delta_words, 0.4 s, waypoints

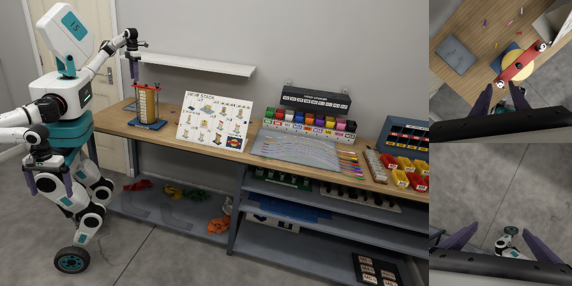R -601 713 847, 0 100 0, -100 0 1, 128. L -472 444 1665, 0 100 0, 61 0 -79, 46. Base. Camera 750, 3 46 89, 100 -7 0

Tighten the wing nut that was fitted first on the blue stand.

R right 0 L right 4 up 15 ccw 5 B500500500
